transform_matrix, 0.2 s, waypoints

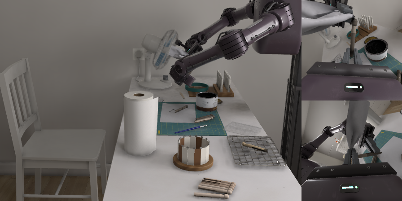R 419 -31 262, -4 99 -11, 60 -6 -80, 3. L 451 -2 177, -15 -93 -33, -83 30 -47, 11. Base. Camera 440 1961 687, 9 -95 -31, -100 -9 0
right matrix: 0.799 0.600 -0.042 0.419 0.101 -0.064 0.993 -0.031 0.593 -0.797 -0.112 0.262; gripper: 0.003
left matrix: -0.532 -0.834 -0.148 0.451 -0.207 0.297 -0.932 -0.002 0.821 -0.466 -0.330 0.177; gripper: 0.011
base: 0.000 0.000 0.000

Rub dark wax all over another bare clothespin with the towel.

right matrix: 0.794 0.607 -0.042 0.414 0.102 -0.065 0.993 -0.031 0.599 -0.792 -0.113 0.260; gripper: 0.000
left matrix: -0.532 -0.834 -0.148 0.451 -0.206 0.297 -0.932 -0.003 0.821 -0.465 -0.330 0.177; gripper: 0.000
